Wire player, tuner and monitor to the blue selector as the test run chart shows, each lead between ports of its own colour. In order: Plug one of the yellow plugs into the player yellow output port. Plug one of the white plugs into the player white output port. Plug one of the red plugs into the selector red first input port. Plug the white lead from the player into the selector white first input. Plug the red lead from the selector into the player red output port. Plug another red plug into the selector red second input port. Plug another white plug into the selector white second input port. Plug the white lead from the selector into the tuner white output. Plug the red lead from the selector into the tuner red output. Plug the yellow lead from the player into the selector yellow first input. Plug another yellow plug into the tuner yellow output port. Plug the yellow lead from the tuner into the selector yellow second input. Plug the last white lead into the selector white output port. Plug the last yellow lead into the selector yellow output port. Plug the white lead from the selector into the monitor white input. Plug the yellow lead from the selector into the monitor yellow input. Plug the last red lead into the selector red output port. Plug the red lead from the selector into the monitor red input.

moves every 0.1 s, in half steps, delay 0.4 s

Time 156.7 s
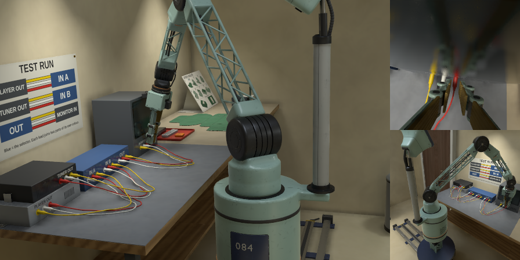C513 R440641826474596509533500594022e498479738

R548436483
R536452488
R525468491
R513486495
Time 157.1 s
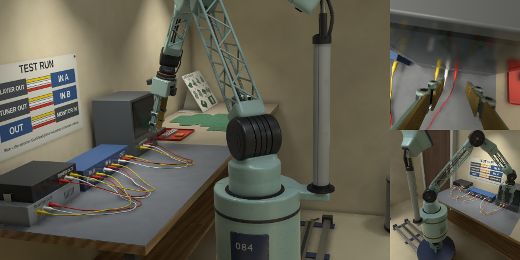C513 R449623823474596510533499594060e506469728

hold
hold
hold
hold
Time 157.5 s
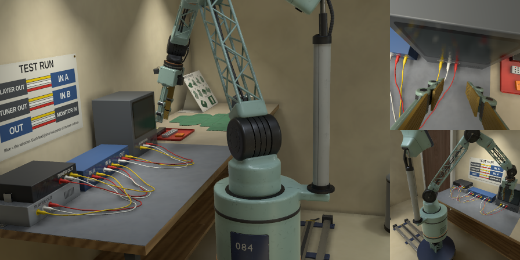C513 R457612820474596510533499594060e512462721

hold
hold
hold
hold
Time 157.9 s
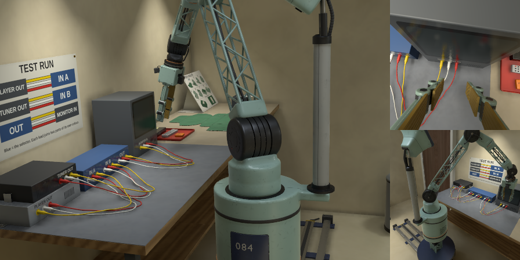C513 R457612820474596509533500594060e512462721

hold
hold
hold
hold
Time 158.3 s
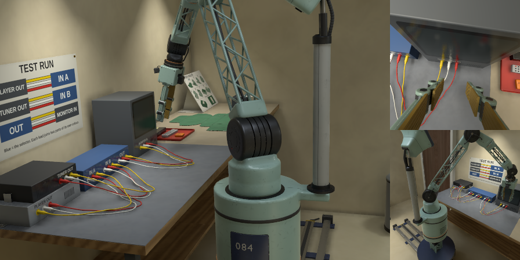C513 R457612820474596509533500594060e512462721

hold
hold
hold
hold
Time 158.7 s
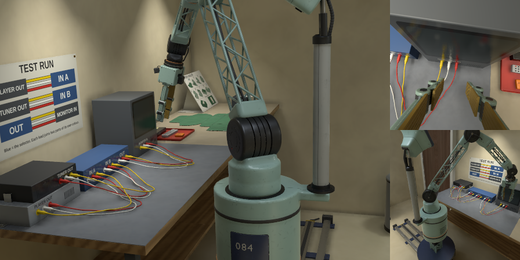C513 R457612820474596509533500594060e512462721

done
